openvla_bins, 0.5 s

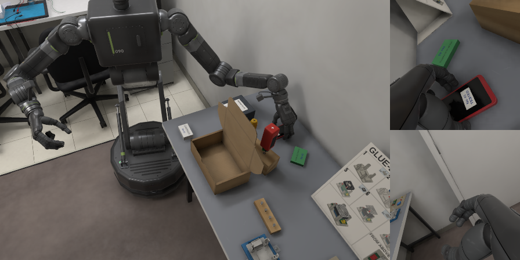R -465 26 1041, 86 42 28, -17 76 -63, 40, tips 15 19 124, 24 74 125, 6 74 125, -10 40 66, -21 39 60. L 386 3 1337, 0 66 75, -46 -67 58, 63, tips 15 -10 124, 23 -89 126, 6 -87 125, -10 -40 65, -21 -39 59. Base. Camera 1033, 1 -65 -76

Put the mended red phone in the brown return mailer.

128 128 128 128 128 128 107 128 128 128 128 128 128 128 128 128 128 128 128 128 128 128 128 129 129 128 128 128 146 128 122 128 128 135 128 128 134 128 128 128 128 128 128 128 128 128 128
